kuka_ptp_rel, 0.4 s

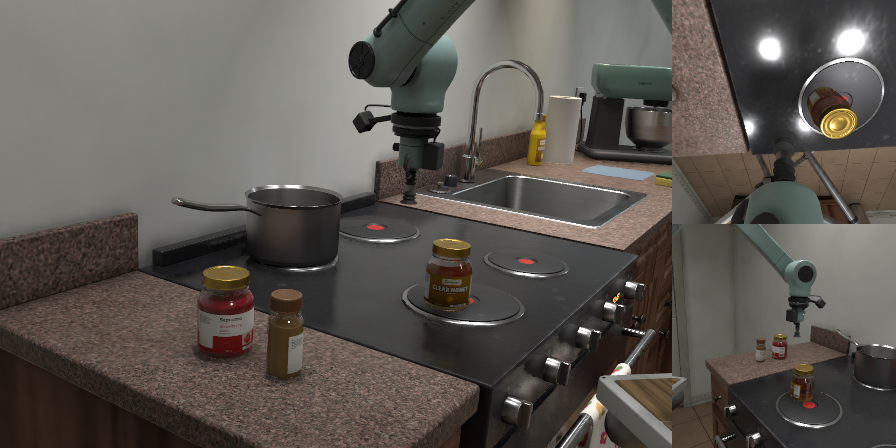R joints 49 30 -10 101 7 49 -26, 505 -545 179, 1 0 -100, -59 -81 0, 40. Camera 799 440 411, -18 -95 -25, -98 17 5

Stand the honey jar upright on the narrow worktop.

PTP_REL {A1 8.59, A2 -0.21, A3 0.68, A4 0.55, A5 -0.39, A6 -0.39, A7 -7.79}
